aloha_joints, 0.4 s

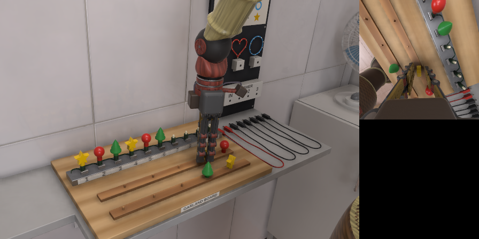R joints -17 24 27 98 1 30 -63, 545 161 54, 0 0 -100, 98 -19 0, 30. Torso joints 251. Camera -124 525 518, 82 -36 -45, -38 -92 5
[-0.299, 0.423, 0.479, 1.717, 0.012, 0.521, -1.095, 0.23, 0.251]

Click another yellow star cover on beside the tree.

[-0.299, 0.421, 0.480, 1.719, 0.011, 0.520, -1.094, 0.00, 0.251]
